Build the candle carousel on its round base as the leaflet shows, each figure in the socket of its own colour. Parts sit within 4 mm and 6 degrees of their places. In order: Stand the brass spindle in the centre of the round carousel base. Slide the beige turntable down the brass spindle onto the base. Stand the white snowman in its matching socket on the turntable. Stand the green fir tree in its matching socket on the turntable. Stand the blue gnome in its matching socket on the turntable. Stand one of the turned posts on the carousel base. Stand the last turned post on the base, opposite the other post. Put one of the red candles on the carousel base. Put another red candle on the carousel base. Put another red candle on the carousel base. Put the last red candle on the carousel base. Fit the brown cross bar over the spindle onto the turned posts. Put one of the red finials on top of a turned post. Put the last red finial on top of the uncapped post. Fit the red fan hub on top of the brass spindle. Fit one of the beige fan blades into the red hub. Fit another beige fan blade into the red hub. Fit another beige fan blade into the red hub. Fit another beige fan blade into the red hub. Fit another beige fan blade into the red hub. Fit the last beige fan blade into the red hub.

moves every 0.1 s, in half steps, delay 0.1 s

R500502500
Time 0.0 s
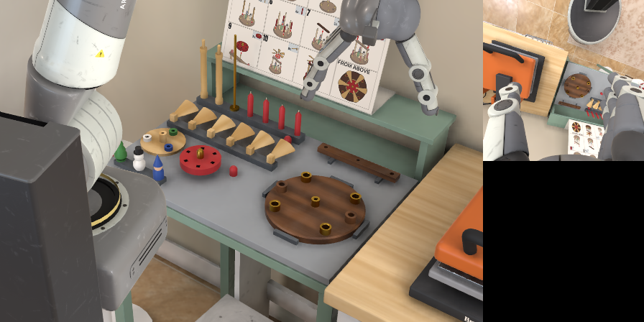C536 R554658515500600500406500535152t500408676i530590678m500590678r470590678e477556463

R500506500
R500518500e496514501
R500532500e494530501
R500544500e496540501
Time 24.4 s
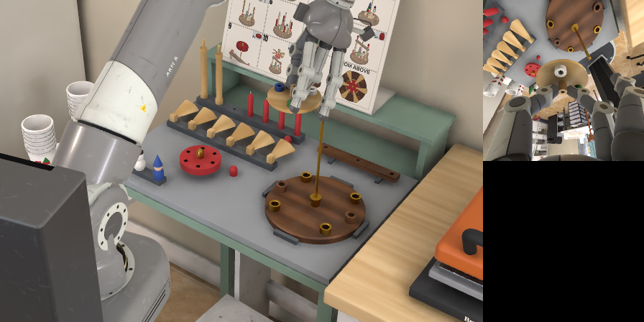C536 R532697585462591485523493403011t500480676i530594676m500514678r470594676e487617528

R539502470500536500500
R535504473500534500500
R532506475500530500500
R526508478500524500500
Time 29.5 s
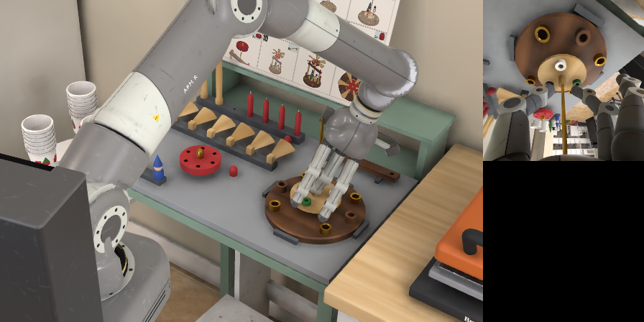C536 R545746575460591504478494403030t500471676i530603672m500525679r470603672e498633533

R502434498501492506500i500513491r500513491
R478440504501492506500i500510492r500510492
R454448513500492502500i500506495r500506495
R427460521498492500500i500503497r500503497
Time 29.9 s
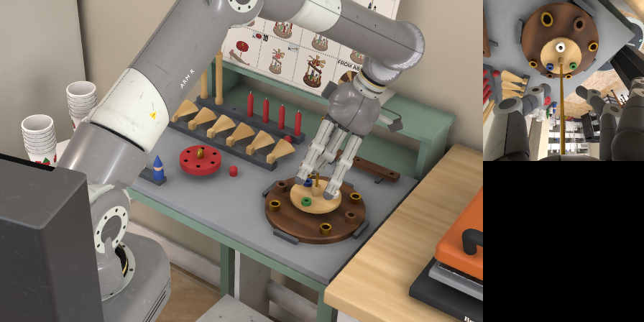C536 R543730575457590502483495402047t500464676i530622659m500534679r470622659e497626529

R412470528498492498500i500502498r500502498
R406484531498490498500
R405494533498490498500
R406504537498490498500
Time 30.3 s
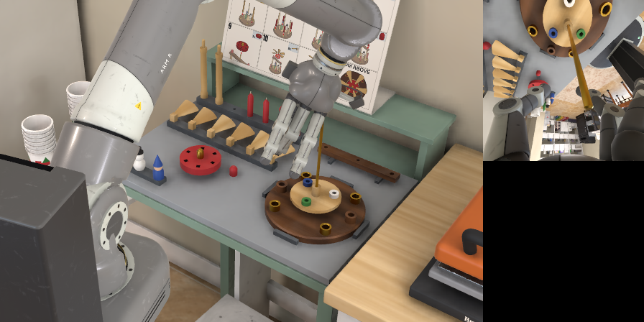C536 R523724581458591499490494401047t500464676i530624657m500534679r470624657e484617530

R406510539498490498500
R406516537498490500500
R405520535500492500500
R407524533500492500500
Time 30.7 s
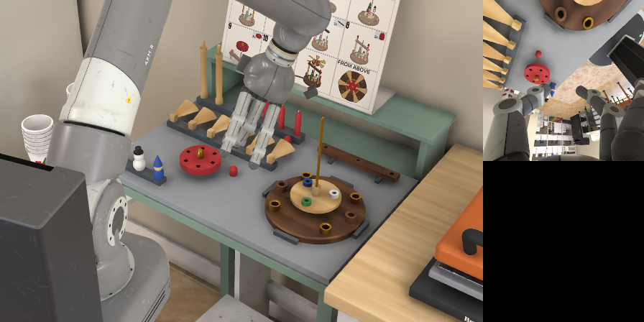C536 R502726589459591494497492400047t500464676i530624657m500534679r470624657e472614532

R406526531498492500500
R407530533500492500500
R407530533500492500500
R406530531500494500500
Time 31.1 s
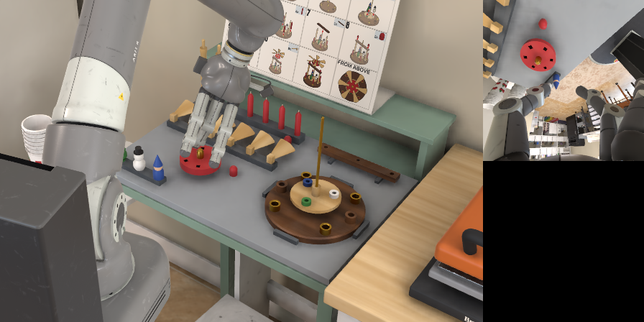C536 R481732596460591491503492400047t500464676i530624657m500534679r470625657e462614535

R409532533500492500500e466508513
R410534530500492500500
R418534529500494500500
R429534524500494500500
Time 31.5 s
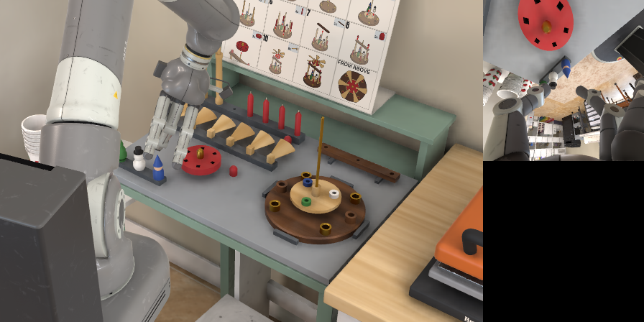C536 R461739602460591488509491401047t500464676i530624657m500534679r470625657e454617539

R447530519
R470524512502498500500
R485518505
R494510501
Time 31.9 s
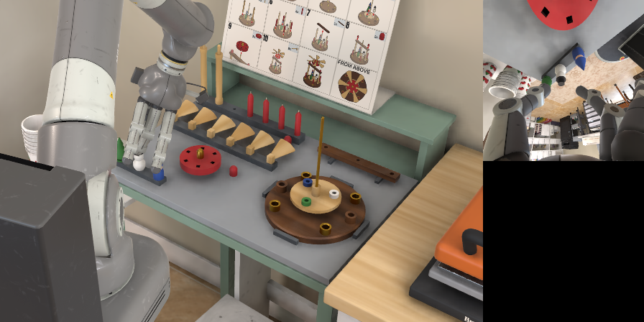C536 R451744606461591487512491401047t500464676i530624657m500534679r470625657e449622542

R498506500
hold
hold
hold
R502516500t500505500m500494500
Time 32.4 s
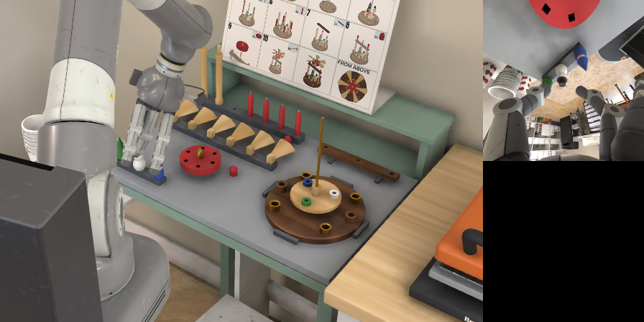C536 R450745606461591488512491401047t500464676i530624657m500534679r470625657e448622543

R502530500
R502536502t500505500m500494500
R502534502t500505500m500494500
R502528500t500505500m500494500
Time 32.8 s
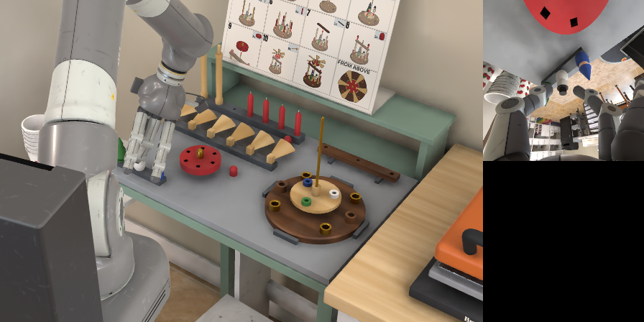C536 R451751606461591487512491401037t500468676i530624657m500528679r470625657e449625545

R500520500t500505500m500494500
Rt500505500m500494500
Rt500505500m500494500
Rt500505500m500494500
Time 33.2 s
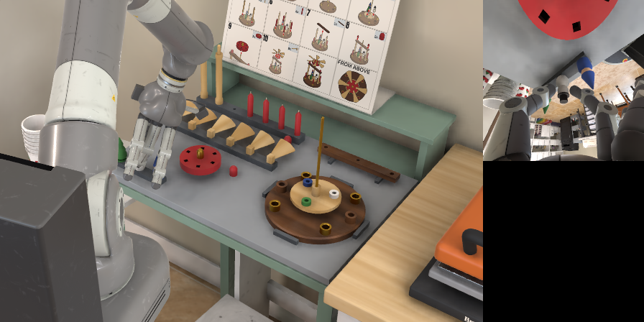C536 R451754606461591487512491401025t500473676i530624657m500522679r470625657e449627546

Rt500505500m500494499
Rt500501499m500496498
Rt500504498i500497503m500492496r500497503
Rt500507497i500493506m500488495r500493506
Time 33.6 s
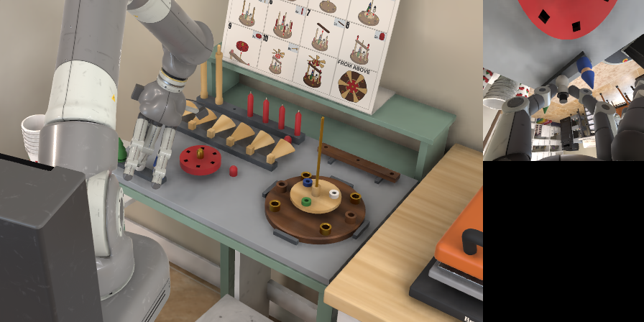C536 R451754606461591488512492401019t500476676i530624657m500518679r470624657e449627546

Rt500508497i500493506r500493506
Ri500492506m500489496r500492506
Ri500492506r500492506
Ri500492506r500492506
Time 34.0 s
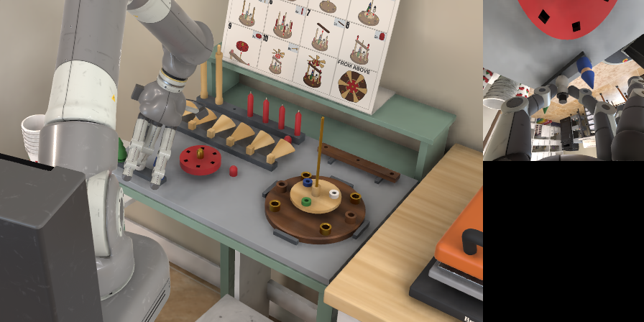C536 R451754606461591488512492401018t500476675i530617663m500517678r470617663e449627546

Ri500492505r500492505
Ri500492505r500492505
R500494500i500492505r500492505
R502482500i500492505r500492505
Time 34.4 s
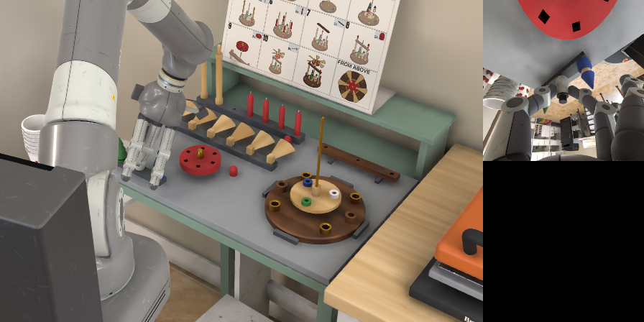C536 R451754606461591488512491401018t500476675i530606671m500517678r470606670e449627546

R513468504500496500500i500493504r500493504
R526456509500492500500
R550454516500488498500
R571458520500482498500
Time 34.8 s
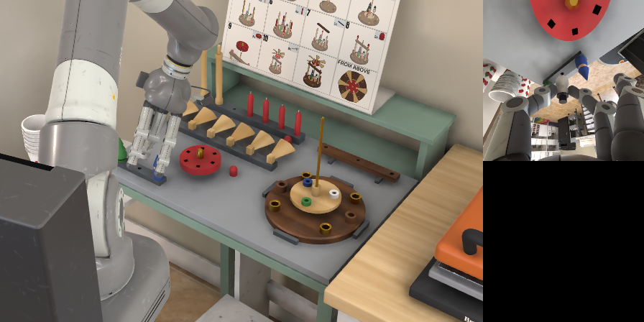C536 R454747607461591487514492401018t500476675i530599675m500517678r470599675e450625544

R588466521502478498500
R596472520502478498500i500498500r500498500
R599478515502478498500
R600486512502476498500i500498501r500498501
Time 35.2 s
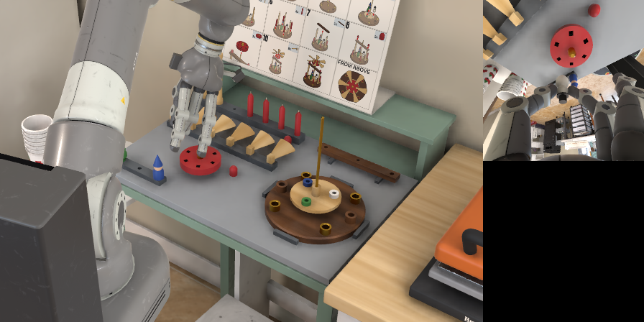C536 R475738612466592482531492405018t500476675i530597675m500517678r470597675e459628546

R600492510502476498500
R602496508502478498500
R603498504502478498500
R602500500504478497500
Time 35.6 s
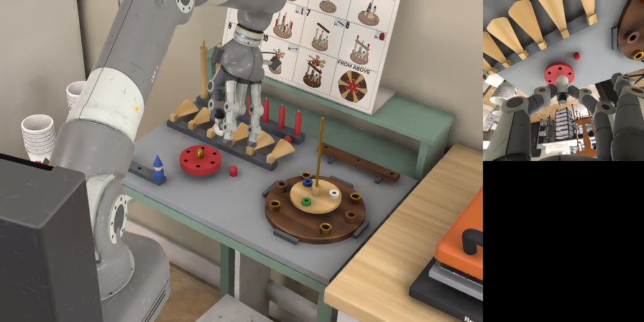C536 R495736614471593477545493411018t500476675i530596676m500517678r470596676e471637549

R601504494504478497500
R602504488502478498500
R600506478502480498500
R595506467502482500500
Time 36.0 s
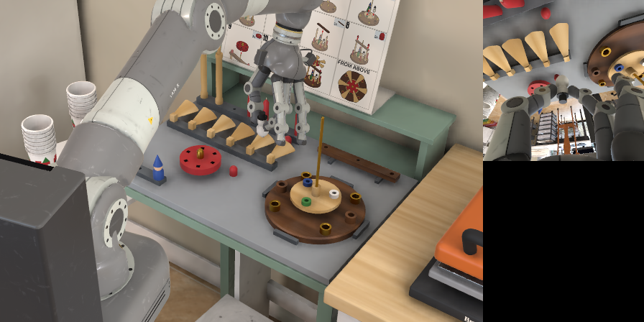C536 R521736613477594474562493422018t500476675i530596676m500517678r470596676e483649549

R588504450500486500500
R581506437498488502500
R571508427496492503500
R561508418496494503500
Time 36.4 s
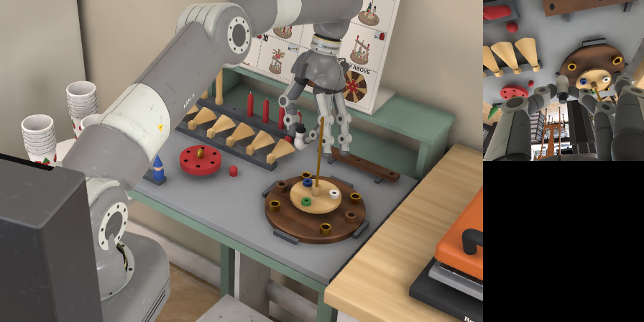C536 R540737601479594472570494429018t500476675i530596676m500517678r470596676e494653546

R552506414495496503500
R546508415495496503500
R536512427495496503500
R527512442496498503500
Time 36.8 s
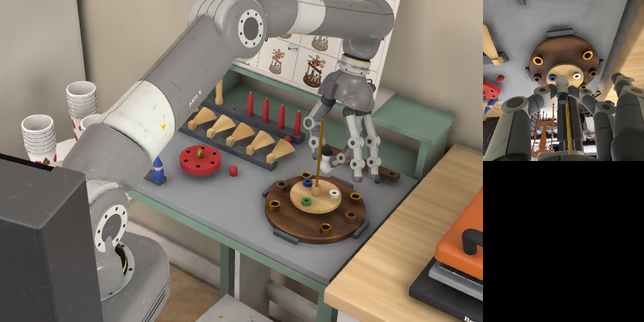C536 R552738583477592468572494431018t500476675i530596676m500517678r470596676e499646540

R517510462498500502500
R508510478
R502508491498500500500
hold
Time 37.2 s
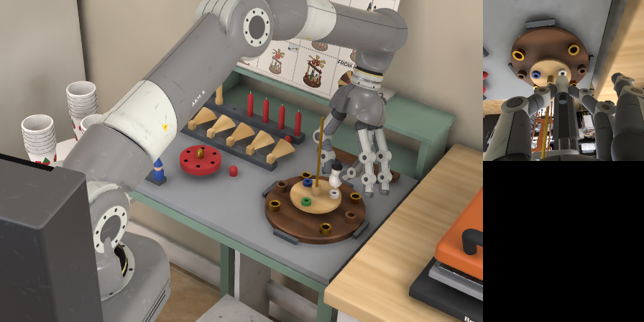C536 R555740575476591467573494431018t500476675i530596676m500517678r470596676e501644537

R500502498
hold
R500502500
hold
hold
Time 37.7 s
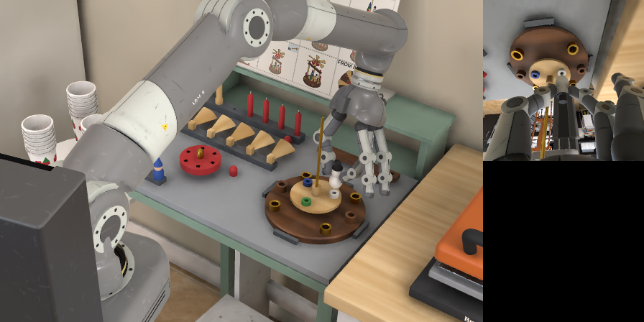C536 R555740575476591466573494431018t500476675i530596676m500517678r470596676e501644537

hold
R498508498
R497512496500500498500
R498512498
R498510500
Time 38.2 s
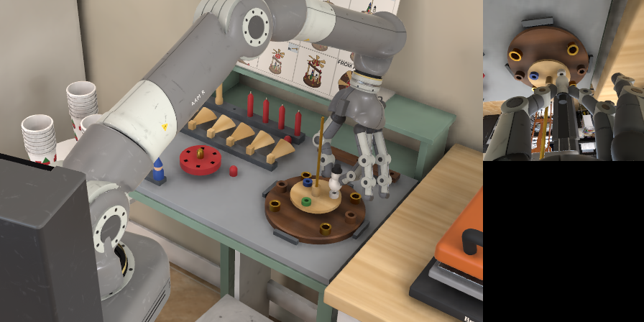C536 R555741574476591466573493431018t500476675i530596676m500517678r470596676e501644538

R500512500
R500512500
R500510500502500500500
R500510500
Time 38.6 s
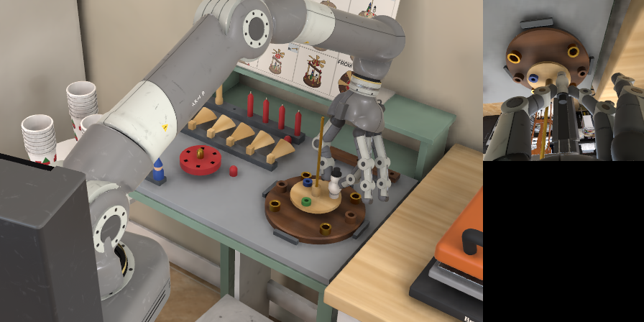C536 R555744575477591466573493431018t500476675i530596676m500517678r470596676e501645538

hold
hold
hold
hold
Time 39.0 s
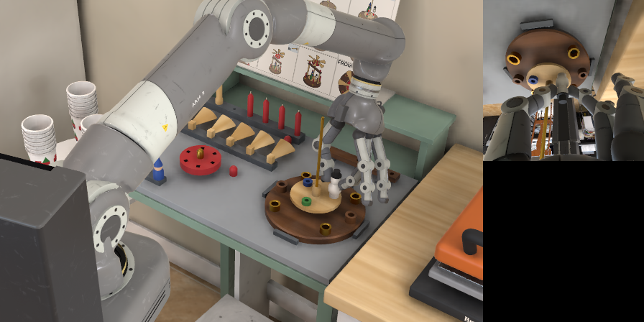C536 R555744575477591467572494431018t500477675i530596676m500517678r470596676e501645538

R498504500t500504499m500495499
Rt500501500m500499500
R500504500t500498500m500501500
R500502500t500497500m500502500
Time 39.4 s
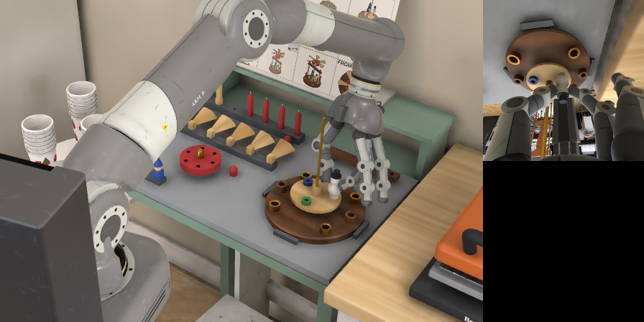C536 R555745575477591467572494431019t500476675i530596676m500518678r470596676e501645538

R500494500t500496500m500503499
R500482500t500491500i500508496m500510499r500508496
R500466500t500484500i500517490m500518500r500517490
R496456501500498500500t500488500i500521487r500517490
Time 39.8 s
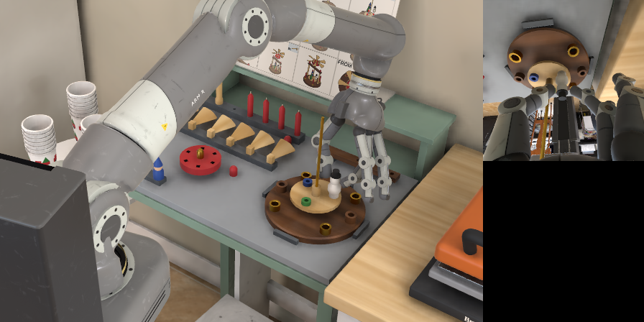C536 R555742575477591467573494432032t500470676i530600674m500525678r470600674e501644538

R488458513500492500500i500519487r500516489
R479468527498486500500i500513490r500514490
R464476542498478498500i500507494r500510492
R447482551500470498500i500503497r500506495
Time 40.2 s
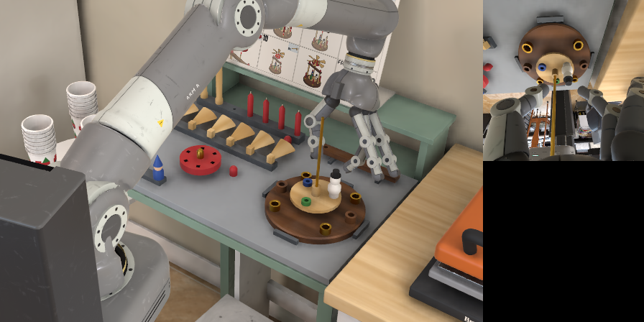C536 R551733578480591465578493437054t500460676i530622660m500538678r470620661e498640538

R433488554502466500500i500504496r500503497
R425496552502464500500
R420502549502462498500
R413504544502462498500
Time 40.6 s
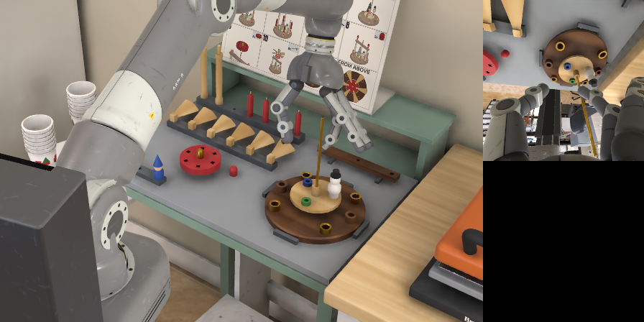C536 R536730590491592462591493460054t500460676i530621660m500538678r470624657e487636542

R406508537502462500500e442468506
R403510534502462500500e443466501
R398512531502464500500
R393512528504464499500
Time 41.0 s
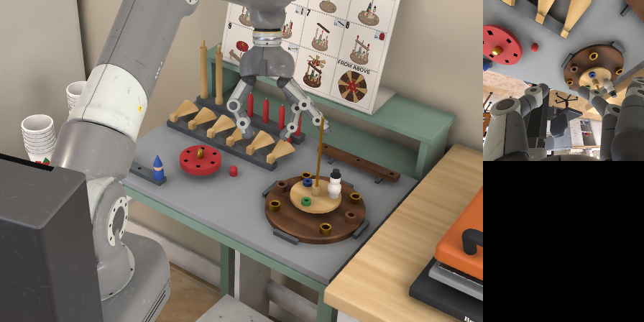C536 R516732598503593462599493489054t500460676i530621660m500538678r470624657e474630544

R395512525504464499500
R395512523504464499500
R395514523502464500500
R395514523502464502500
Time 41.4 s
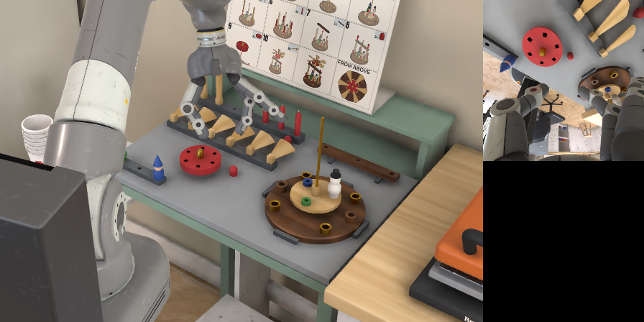C536 R495734603512593466599492513054t500460676i530621660m500538678r470624657e460624543

R395516523504464501500
R396516521504466501500
R394516519502466502500
R396518521504464501500
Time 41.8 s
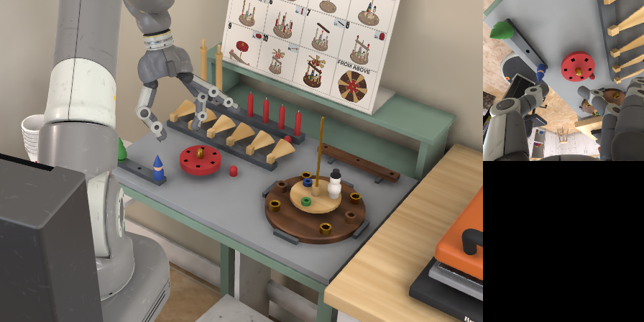C536 R469737608521594474590492542054t500460676i530621660m500538678r470624657e448622543

R396520521504464501500
R400518520502466502500
R414520517502472502500
R435520513502478502500
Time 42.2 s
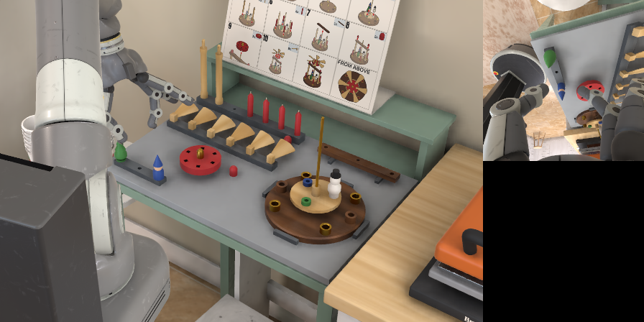C536 R446741613526595482576491565054t500460676i530621660m500538678r470624657e437623542

R459518508502486502500
R476514505502492502500
R490508502
hold
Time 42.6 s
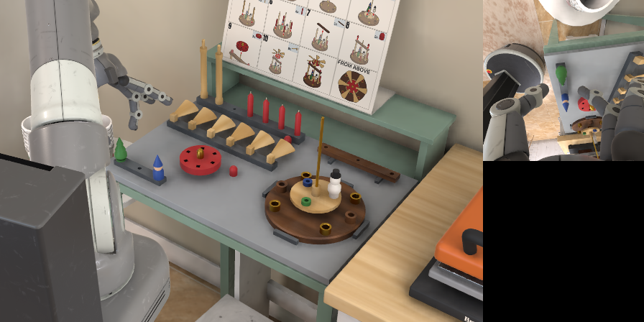C536 R438744614527595486569491572054t500460676i530621660m500538678r470624657e432625543

R500502500
R500502500500500500500
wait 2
R502524500t500505500i500503497m500495500
R502548502
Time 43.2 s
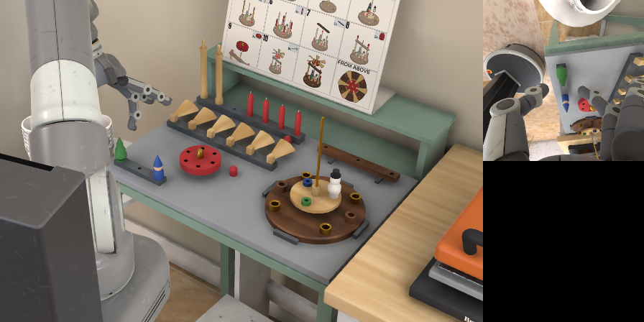C536 R438745614527595486569491572054t500460676i530621660m500538678r470624657e432625543

R502560502m500495500
R502558502t500505500i500504496m500495500
R502544500t500505500m500495500
R500530498t500505500m500495500e507508507
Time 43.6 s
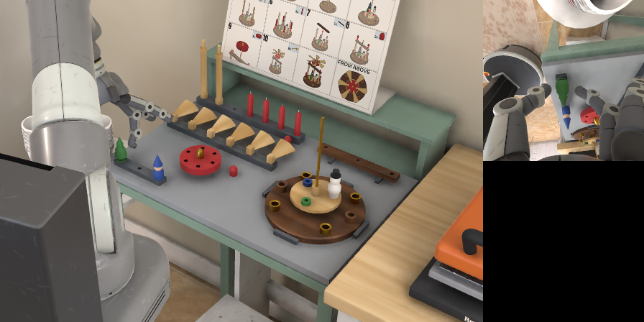C536 R438757614527595485569491572042t500466676i530620661m500531678r470624657e432631547

R500514500t500505500m500495500
Rt500505500m500495500
Rt500505500m500495500
Rt500505500m500495500
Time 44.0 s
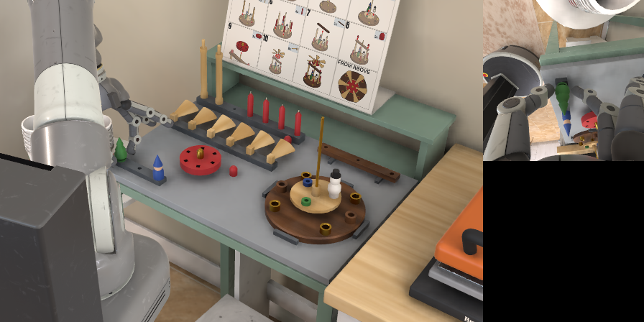C536 R439759615527595486569491572031t500471676i530620661m500525678r470624657e433633548

Rt500505500m500495500
Rt500499500m500495500
Rt500501500m500498500
Rt500504499i500503497m500494498r500498502
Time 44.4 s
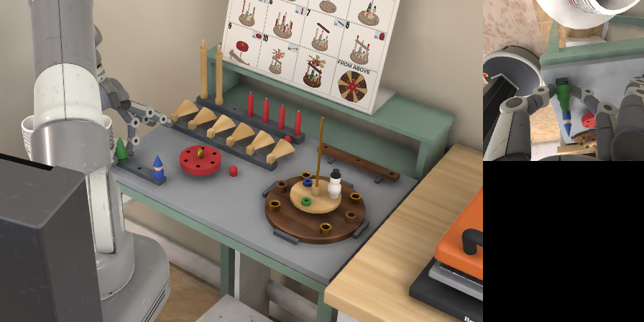C536 R438759615527595486569491572025t500473676i530620661m500521678r470624657e433633548

Rt500508497i500499501m500491496r500494505
Rt500509497i500495504m500489496r500493506
Rt500509497i500493505m500489496r500492506
Ri500493505r500492506
